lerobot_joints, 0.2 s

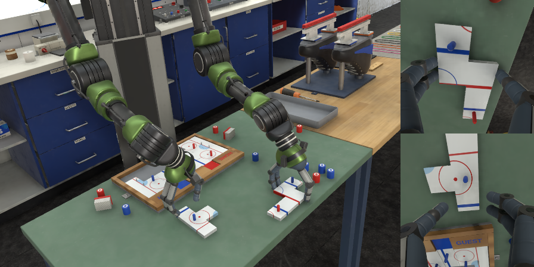R joints -19 25 56 40 -85 81, 550 15 50, 0 0 -100, 39 -92 0, 58, tips 0 -38 145, 12 37 147, -12 37 146. L joints 9 11 70 -17 -44 -154, 579 327 16, -1 0 -100, 89 46 0, 87, tips 0 53 146, 12 -51 147, -12 -51 147. Torso joints 709. Base. Camera 1386 -126 693, -86 21 -46, 29 95 -10
{"right_j1.pos": -19.0, "right_j2.pos": 24.6, "right_j3.pos": 56.2, "right_j4.pos": 39.9, "right_j5.pos": -85.3, "right_j6.pos": 80.9, "right_grip.pos": 46, "right_thumb_x.pos": 0.0, "right_thumb_y.pos": -38.2, "right_thumb_z.pos": 145.3, "right_index_x.pos": 11.5, "right_index_y.pos": 37.3, "right_index_z.pos": 146.6, "right_middle_x.pos": -11.5, "right_middle_y.pos": 37.2, "right_middle_z.pos": 146.4, "left_j1.pos": 9.4, "left_j2.pos": 10.9, "left_j3.pos": 70.5, "left_j4.pos": -16.6, "left_j5.pos": -44.0, "left_j6.pos": -154.3, "left_grip.pos": 69, "left_thumb_x.pos": 0.0, "left_thumb_y.pos": 52.6, "left_thumb_z.pos": 145.5, "left_index_x.pos": 11.5, "left_index_y.pos": -51.1, "left_index_z.pos": 146.6, "left_middle_x.pos": -11.5, "left_middle_y.pos": -51.5, "left_middle_z.pos": 146.5, "t1.pos": 709.1, "forward.pos": 0.0, "left.pos": 0.0, "turn_left.pos": 0.0}

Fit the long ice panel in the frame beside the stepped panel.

{"right_j1.pos": -19.0, "right_j2.pos": 24.6, "right_j3.pos": 56.2, "right_j4.pos": 39.9, "right_j5.pos": -85.3, "right_j6.pos": 81.0, "right_grip.pos": 47, "right_thumb_x.pos": 0.0, "right_thumb_y.pos": -38.5, "right_thumb_z.pos": 145.3, "right_index_x.pos": 11.5, "right_index_y.pos": 37.0, "right_index_z.pos": 146.8, "right_middle_x.pos": -11.5, "right_middle_y.pos": 36.9, "right_middle_z.pos": 146.8, "left_j1.pos": 8.7, "left_j2.pos": 9.8, "left_j3.pos": 73.0, "left_j4.pos": -18.6, "left_j5.pos": -45.6, "left_j6.pos": -151.6, "left_grip.pos": 57, "left_thumb_x.pos": 0.0, "left_thumb_y.pos": 48.7, "left_thumb_z.pos": 145.5, "left_index_x.pos": 11.5, "left_index_y.pos": -48.1, "left_index_z.pos": 146.6, "left_middle_x.pos": -11.5, "left_middle_y.pos": -48.5, "left_middle_z.pos": 146.5, "t1.pos": 709.0, "forward.pos": 0.1, "left.pos": 0.0, "turn_left.pos": 0.0}
